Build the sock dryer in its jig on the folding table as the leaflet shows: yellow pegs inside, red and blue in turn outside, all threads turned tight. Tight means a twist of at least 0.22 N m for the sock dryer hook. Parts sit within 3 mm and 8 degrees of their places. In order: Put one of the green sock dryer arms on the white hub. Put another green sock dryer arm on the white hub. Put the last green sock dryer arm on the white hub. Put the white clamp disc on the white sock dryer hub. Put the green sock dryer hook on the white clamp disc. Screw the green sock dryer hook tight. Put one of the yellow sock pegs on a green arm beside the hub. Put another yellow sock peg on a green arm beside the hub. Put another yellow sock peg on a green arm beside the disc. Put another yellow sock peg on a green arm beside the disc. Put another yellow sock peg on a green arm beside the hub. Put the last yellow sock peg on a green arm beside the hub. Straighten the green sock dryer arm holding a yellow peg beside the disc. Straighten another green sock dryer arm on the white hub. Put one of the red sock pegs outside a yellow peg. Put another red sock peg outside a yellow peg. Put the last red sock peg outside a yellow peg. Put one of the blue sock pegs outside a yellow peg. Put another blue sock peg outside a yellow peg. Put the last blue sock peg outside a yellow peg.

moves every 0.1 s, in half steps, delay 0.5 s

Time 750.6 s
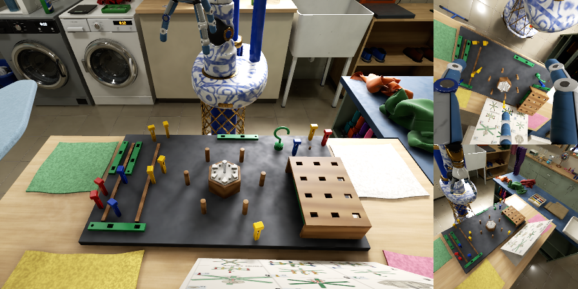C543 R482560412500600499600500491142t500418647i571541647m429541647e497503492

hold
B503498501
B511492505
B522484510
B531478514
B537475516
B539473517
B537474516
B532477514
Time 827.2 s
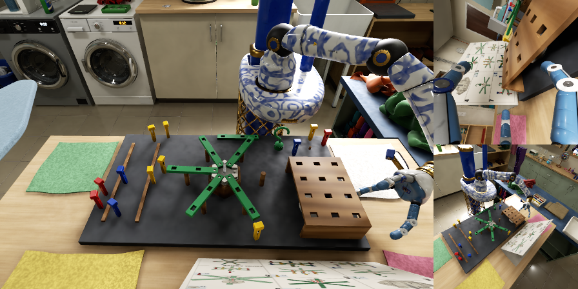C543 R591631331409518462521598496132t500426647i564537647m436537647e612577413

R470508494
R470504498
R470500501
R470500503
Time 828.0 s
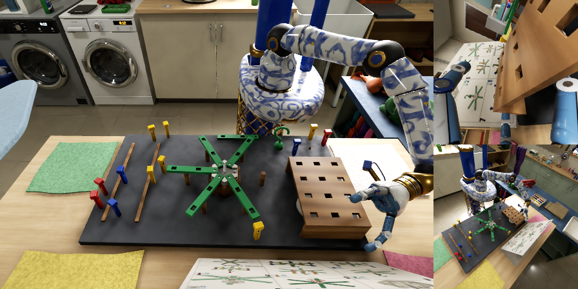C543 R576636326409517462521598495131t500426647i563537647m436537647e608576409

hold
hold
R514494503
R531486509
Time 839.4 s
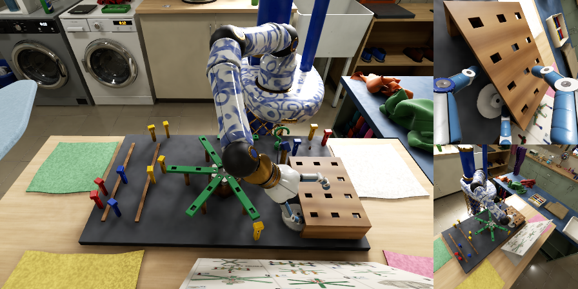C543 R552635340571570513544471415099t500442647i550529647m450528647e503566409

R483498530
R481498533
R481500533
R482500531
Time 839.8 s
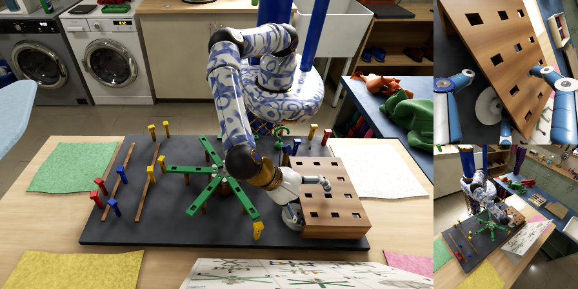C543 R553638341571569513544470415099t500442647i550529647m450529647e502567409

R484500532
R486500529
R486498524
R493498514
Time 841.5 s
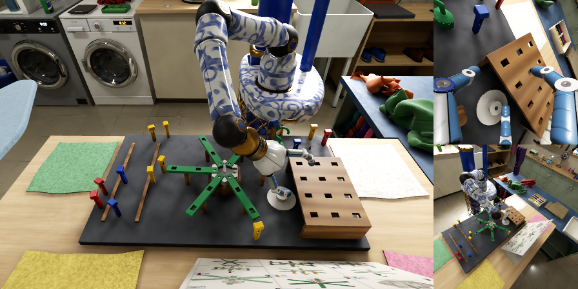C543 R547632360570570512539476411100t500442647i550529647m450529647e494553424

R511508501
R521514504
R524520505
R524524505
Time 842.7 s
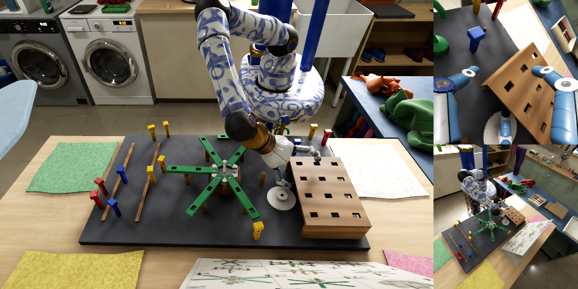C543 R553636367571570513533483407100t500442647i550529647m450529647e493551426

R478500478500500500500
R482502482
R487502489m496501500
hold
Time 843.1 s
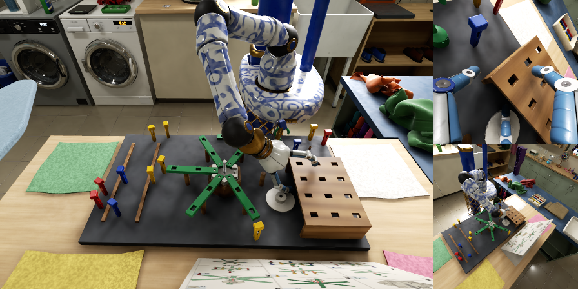C543 R551639365571570513533483407098t500442647i550529647m452528647e493554425

Rm495501500
R500500500m494501499
R500498500
R502486501m493501499
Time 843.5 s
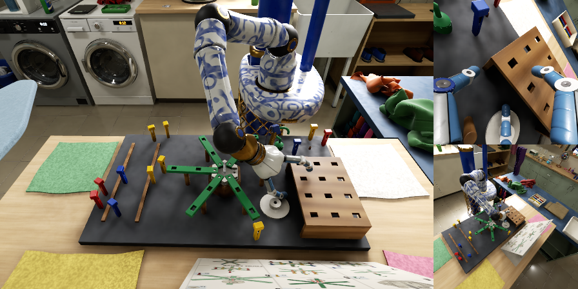C543 R546639360571569513534483407099t500442647i550529647m452529647e493557422

R503472504
R503456504m499500500
R500446504500502500500t500503500i497499500m504499501
R494440513504506504500t500509500i492496500m510496501
R487442527512514513500t500511500i489494500m512495500
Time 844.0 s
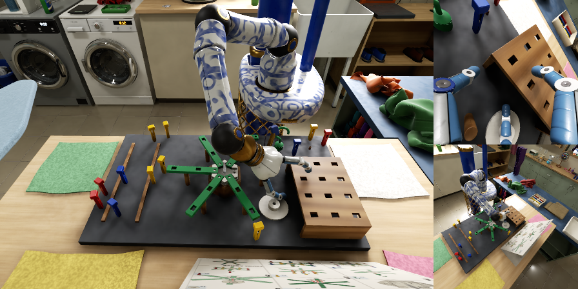C543 R546639359571570513534483408099t500442647i550529647m451529647e493557422

R476458544520526523500i489494500m510495500
R466476559525536530500t500505500i490494500m510494500
R459488569528542534500t500505500i490494500m510494500e538418557
R458494571528544534500t500510500i490494500m510494500
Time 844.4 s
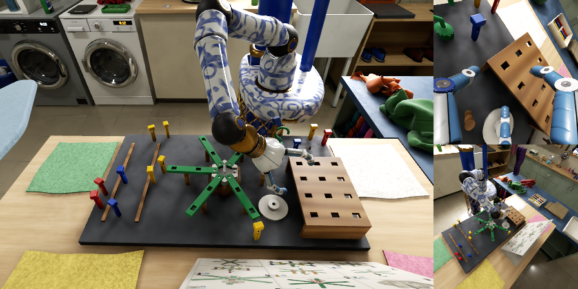C543 R546630360571570513533483407101t500443647i550529647m447529646e494551425

R458498571525546535500t500512500i490494500m511494500
R460498572522548536500t500512500i491495500m511494500
R460498572519550534500t500511500i496498500m505497500
R458498571517550533500t500506500i497498500m505497500
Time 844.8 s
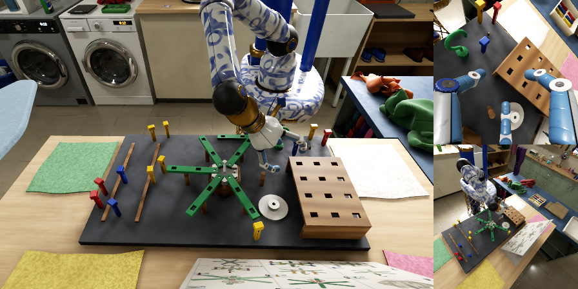C543 R541622369561578510518499402075t500453647i538522647m460524647e499535434

R459498569513552533500t500501500m502499500
R461498570511552532500t500504499i493496498m507496498
R462504571507552530500t500502500i499500500m501499500
R463512564505550530500t500504499i497498499m504498499
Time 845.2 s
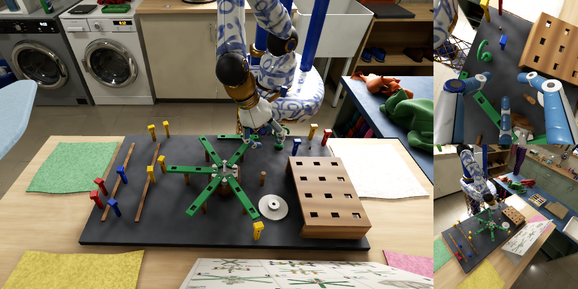C543 R532622383543590507481516403048t500466647i526515647m472516647e511519446

R468524555503544526500t500499500i502501501m498501501
R474538547501536521500t500499500
R480550535499526515500
R488556523499518511500
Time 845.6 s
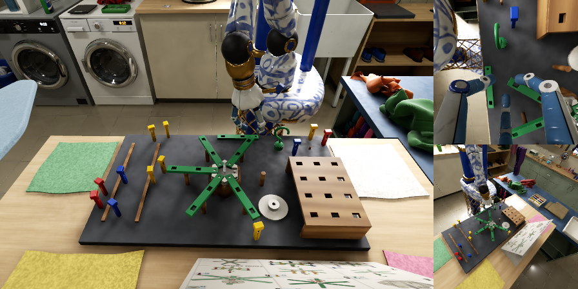C543 R522622398523597503442516420038t500472647i523513646m477513646e528509456

R495552511501510507500
R498542504
R499524502
hold
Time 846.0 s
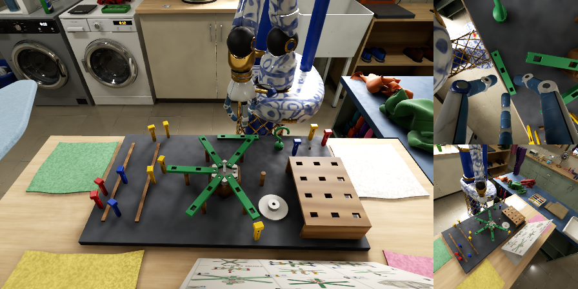C543 R515627410505600500417504444035t500474646i522513646m478513646e537505460

hold
hold
R501516498
R501532498e470516479
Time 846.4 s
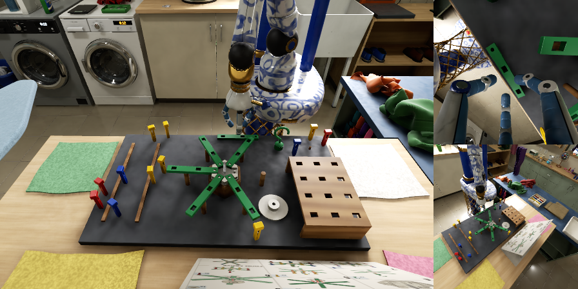C543 R513638413500600500413500451037t500473646i523513647m477513647e530508455

R501536498
R502528501
R502516501
hold
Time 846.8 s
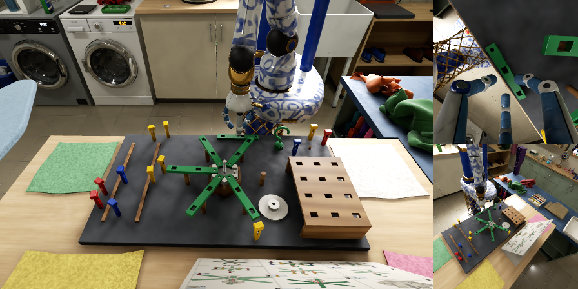C543 R513639414500600500413500451037t500473646i523513647m477513647e530508455

hold
Rt500502500i497499500m503499500
Rt500504500i495498500m505498500
Rt500504500m505497500
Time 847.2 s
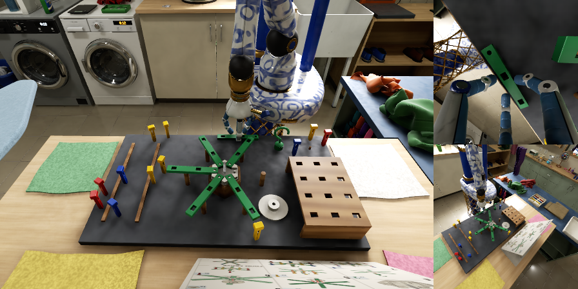C543 R513646413500600500413500451037t500473646i523513647m477513647e525511450

Rt500504500i495497500m505497500
Rt500504500i500500499m505497499
Rt500499500i500500499m506496499
Rt500499500m506497499
Rm506497500
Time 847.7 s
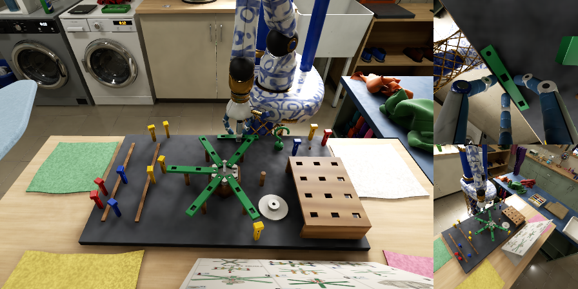C543 R513646413500600500413500451033t500475646i521512647m479513647e524511449

Rt500504499i496498499m504498498
Rt500506498i493496497m506497496
hold
Rm505498498
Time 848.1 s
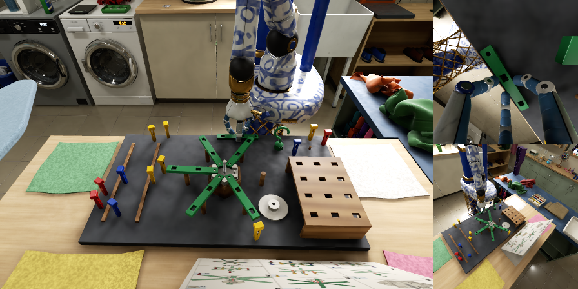C543 R513646413500600500413499451028t500478647i520512647m482510647e524511449

hold
hold
R501480498
R499456497500496500500
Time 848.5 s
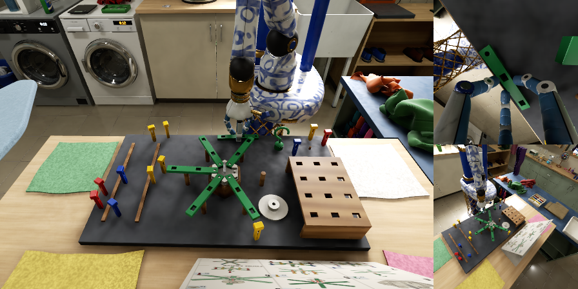C543 R513646413500600500413499451024t500480646i520511647m485508646e524512449

R500432491500486500500
R500422482500472500500
R504432470500454500500
R506448461500438500500
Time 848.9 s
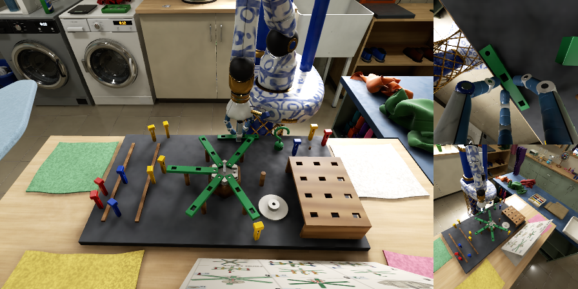C543 R513646413500600500413500451023t500481646i520511646m485507646e524512449

R506470456501430498500
R506488456501430498500
R507498454500430500500
R509498455500428500500e463514484
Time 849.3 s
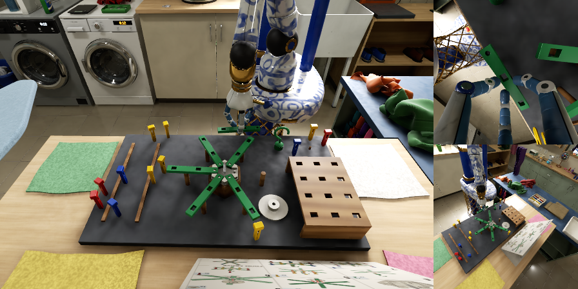C543 R513634411499600499418499442023t500481646i520511646m485506646e533507458

R509498455500428500500
R506500456498430499500
R509500455498430499500
R509500455500430500500
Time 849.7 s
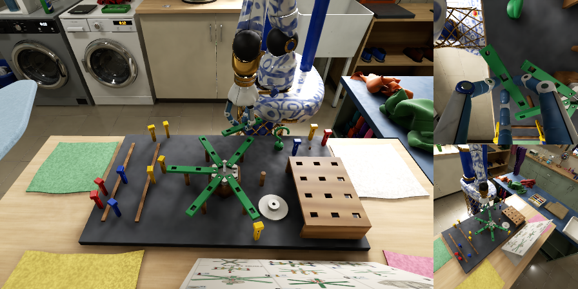C543 R515626404500600500448500414023t500481646i520511646m485506646e533506458

R508500457500430500500
R506500456500430500500
R509500455498430499500
R509500455498430499500e462528477
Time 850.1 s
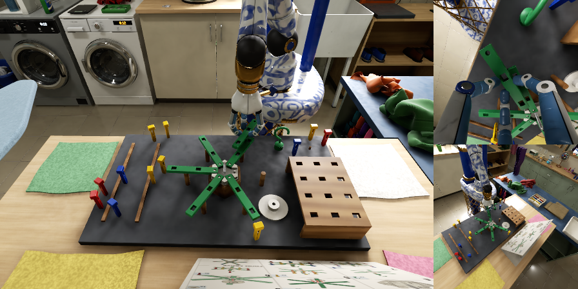C543 R516626394500600500505500400023t500481646i520511646m485506646e526510454

R509500455499430502500e462530477
R508500457499430502500
R509500455498430499500
R508500457498430499500
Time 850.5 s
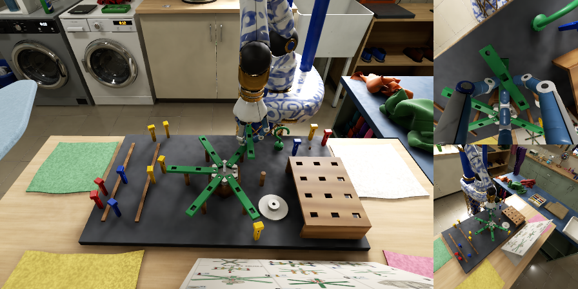C543 R518626384500600500554500416023t500481646i520511646m485506646e519514449

R508500457500430500500
R509500455500428500500
R509504455499428502500
R507506459497432501500
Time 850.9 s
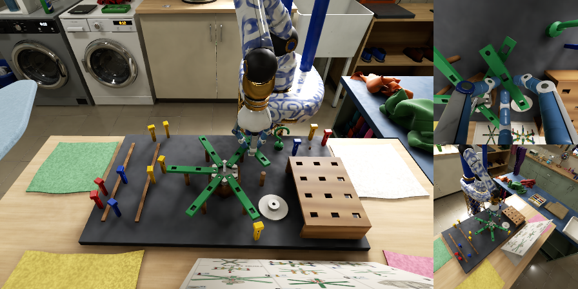C543 R520626375500600500588500453023t500481646i520511646m485506646e511520443

R507512468498448499500
R504516478500464500500
R502510487499482502500e490518488
Re492508498
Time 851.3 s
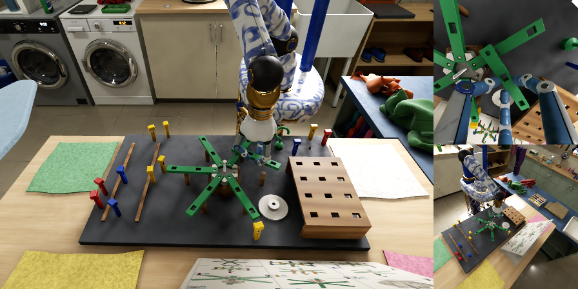C543 R522626366500600501600500503023t500481646i520511646m485506646e506528437

R501500503498500499500
hold
R500500500
hold
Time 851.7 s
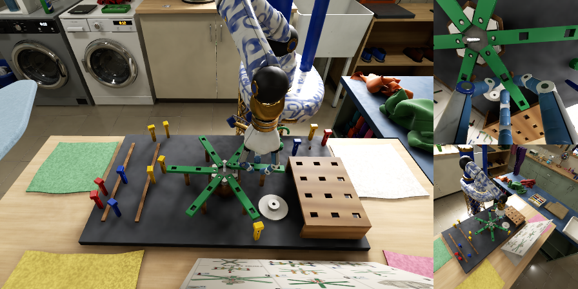C543 R523628359500600501591500542023t500481646i520511646m485506646e503535430

R500504500502502501500
R500510500
R501512498
R501512498
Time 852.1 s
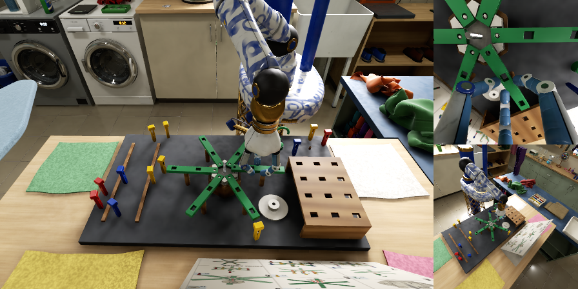C543 R523629358500600500590500544023t500481646i520511646m485506646e502536430

R500510500500498500500
R500508500
hold
hold
hold
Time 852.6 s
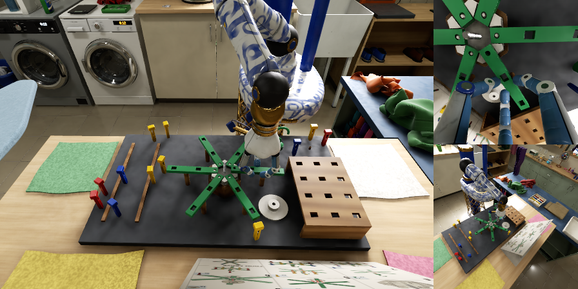C543 R523631358500600501590500543023t500481646i520511646m485506646e502537429

Rt500501500i497498499m502500499
Rt500501500i499500500m501500500
Rt500499500i501501500m499501500
Rt500498500i501501500m498501500
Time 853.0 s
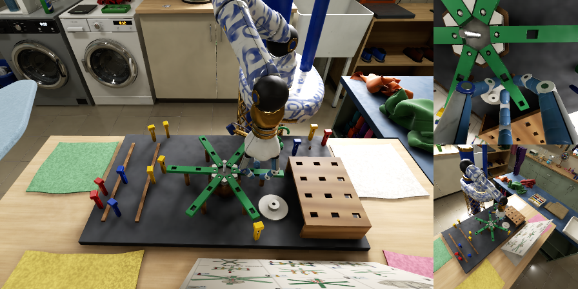C543 R523632358500600501590500544022t500481645i520511646m486506646e502537429

Rt500497500i502501500m498502500
Rt500497500i502501500m497502500
Rt500495500i504502500m493505501
Ri502502500m493506501
Rt500496501i500501500
hold
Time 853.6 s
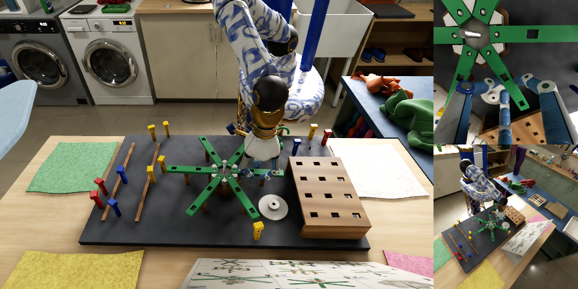C543 R523632358500600501590500544025t500480646i522512647m485506646e501537429

R501490498500502500500t500497501i501500500m498502500
R504474497500504500500t500498500
R510464485500518500500
R521466468500538500500m499501500
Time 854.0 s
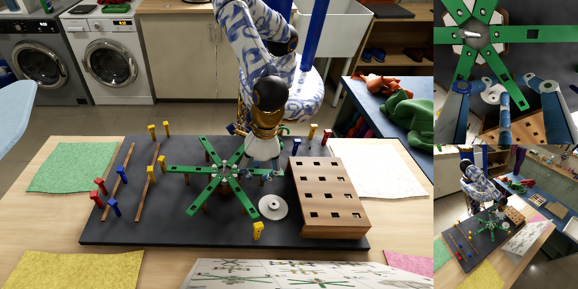C543 R523632358500600501590500544035t500475646i525514647m479510646e501537429

R530482453500554500500
R534500445500560500500
R533522447498560499500
R530542453497554501500
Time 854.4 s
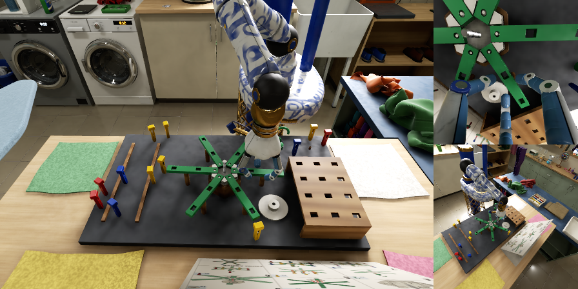C543 R523631358500600501590500543040t500472647i524514647m476513647e502536429

R521550466499542502500
R512546481499522502500
R504532493497508501500
R500514500498502499500
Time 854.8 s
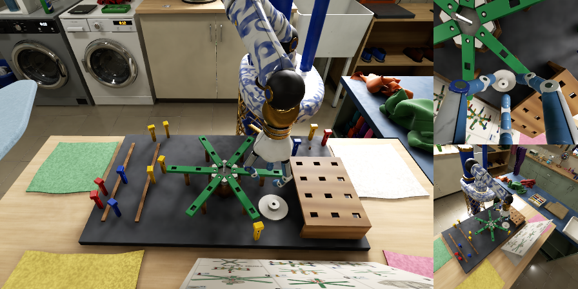C543 R529626349500600501600500510042t500471647i525514647m475515647e509536422

R502502501
hold
hold
R498510499
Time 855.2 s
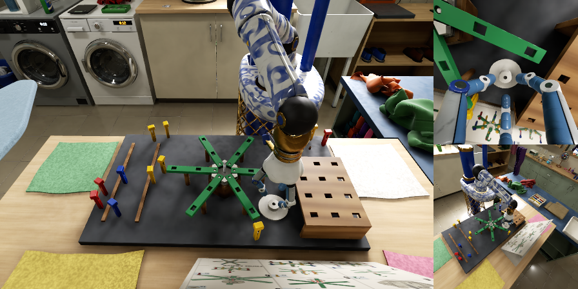C543 R534635341500600501598500479042t500471647i525514647m475515647e514542413

R496522498e492516494
R498526499
R500524500
R500522500
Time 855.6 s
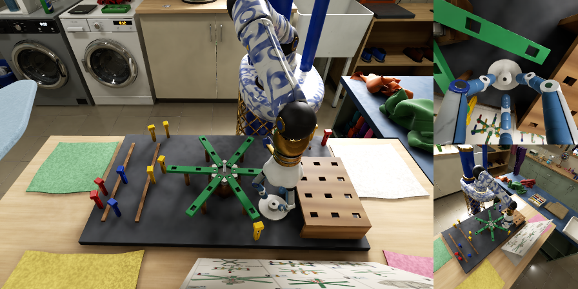C543 R534637341500600500598500478042t500471647i525514647m475515647e514543413

R500518500
R500510500
hold
R500500500
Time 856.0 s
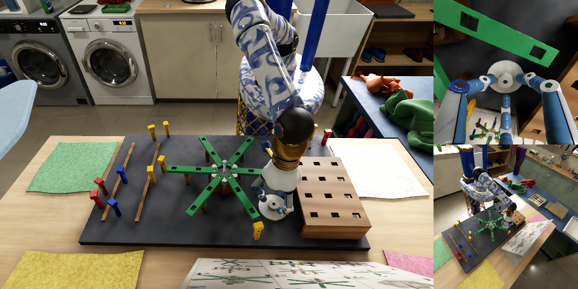C543 R534641341500600500598500479042t500471647i525514647m475515647e513545412

Rt500505500i495498500m504497500
hold
Rt500505500i495498500m504497500
Rt500505500i495497500m505498500
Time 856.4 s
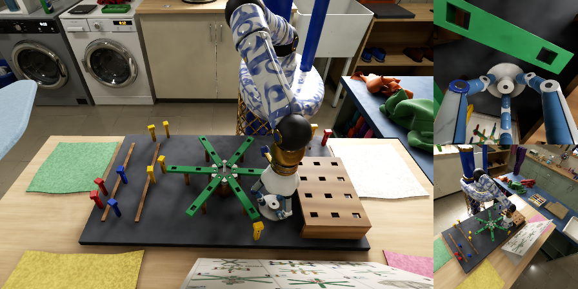C543 R533644341500600500598500479042t500471647i525514647m475515647e513547411

Rt500505500i495497500m505498500
Rt500505500i495497500m505498500
Rt500501500i499499500m505497500
Rt500503499i496497498m504498498
Rt500506497i492495496m507496496
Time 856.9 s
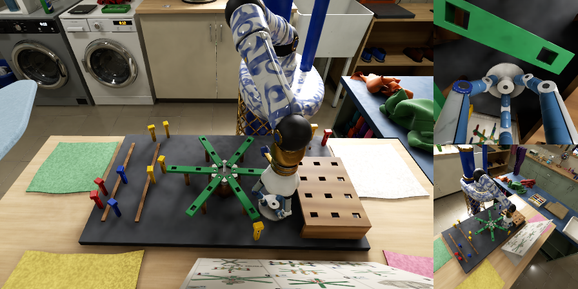C543 R533644341500600500598500479033t500476647i521512647m478512647e513547411

Rt500506497i493496496m505497496
Rt500504498i494497497m504497498
hold
Ri495497498
Ri495496498
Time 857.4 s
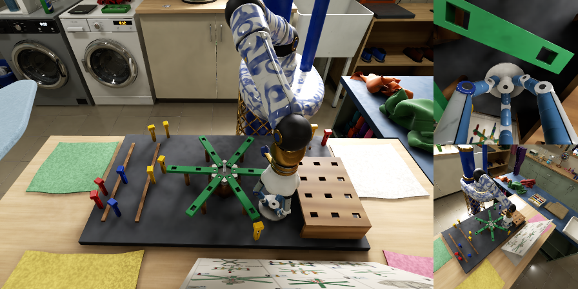C543 R534644341500600500598500479025t500479647i518510647m482510647e513547411

hold
R500488500m505497498
R500468500
R497446501t500505498
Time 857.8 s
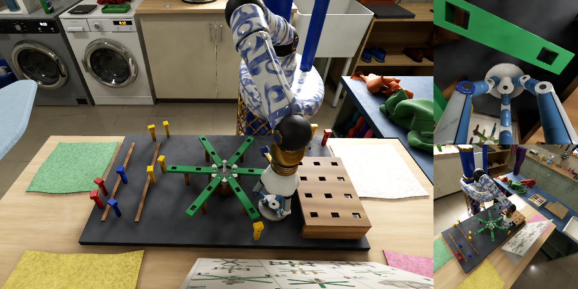C543 R533644341500600500598500479025t500480646i517511647m482510646e513547411

R497430501500498500500
R490420506500494500500m506497497
R479416512500486500500i493495497
R462422521500474500500t500506498m506496497e480472539
R443436534502460501500
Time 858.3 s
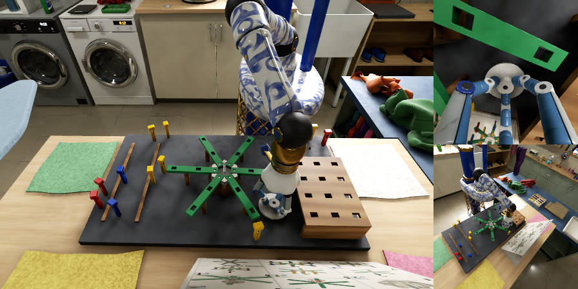C543 R533642341500600500598500479025t500480646i518510647m482510646e513545412

R424456545502448501500
R411478552500440500500
R410496555501436498500
R413504553503438499500
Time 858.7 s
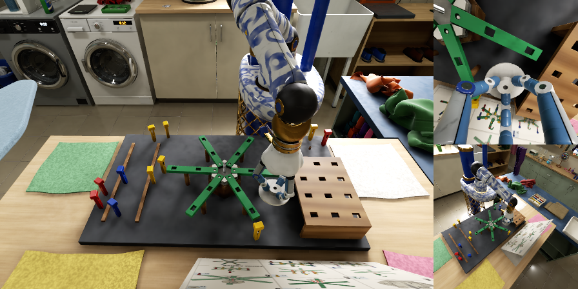C543 R531626342500600499599500484024t500480646i518510647m483510646e513537418

R429510543502450501500e458512544
R452516529502466501500
R472514515500482500500
R490506506500492500500
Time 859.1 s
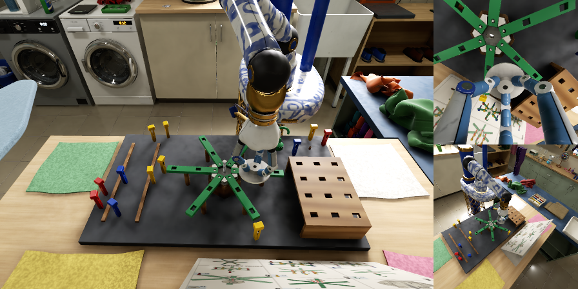C543 R519616349500600499599500513024t500480647i518510647m483510646e505533429

hold
hold
hold
R502506501503500504500
